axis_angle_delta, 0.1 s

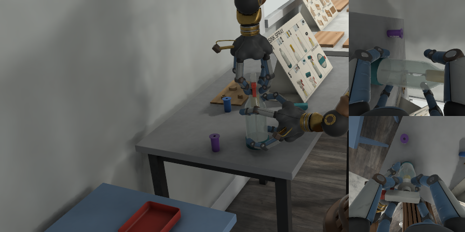R 570 86 217, 0 0 -100, -76 -65 0, 40, tips 0 -30 179, 28 1 178, 0 30 179, -31 0 178. L 568 88 95, 71 -68 -17, 58 42 70, 128, tips 0 74 179, 74 0 179, 0 -74 179, -74 0 179. Base. Camera 832 1551 809, 1 -91 -41, -99 5 -13

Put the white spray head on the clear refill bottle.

right position: 0.0 0.0 -0.1; gripper: 2.5; thumb: -0.1 2.1 -1.1; index: -2.6 0.1 -1.5; middle: -0.1 -2.9 -1.6; ring: 3.0 -0.1 -1.7
left gripper: 12.2; thumb: 0.0 -0.4 0.0; index: -0.4 0.0 0.0; middle: 0.0 0.4 0.0; ring: 0.4 0.0 0.0
base: 0.0 0.0 0.0
